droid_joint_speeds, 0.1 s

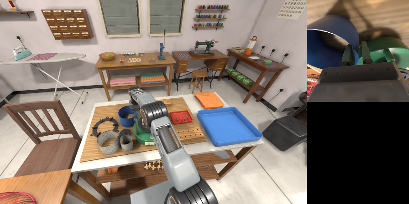R joints -6 63 50 0 67 14, 675 59 98, 0 0 -100, -16 -99 0, 22. Torso joints 506. Base. Camera 21 140 744, 73 -24 -64, -31 -95 0

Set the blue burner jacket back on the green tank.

[0.00, 0.01, 0.00, 0.00, -0.01, 0.00, 0.77, 0.000, 0.000, 0.000, 0.00]
